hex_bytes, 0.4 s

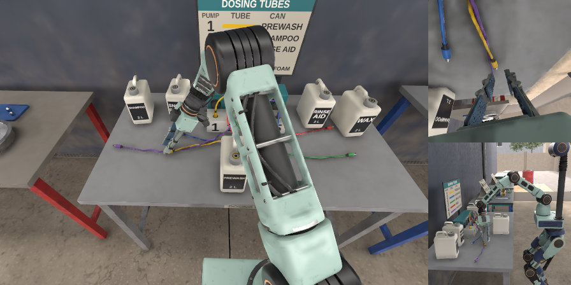R -186 609 523, -53 83 -17, 31 0 -95, 30. Base. Camera 1450, 0 75 66, 100 0 0

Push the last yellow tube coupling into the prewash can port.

72686E9C2800800800C85800800800
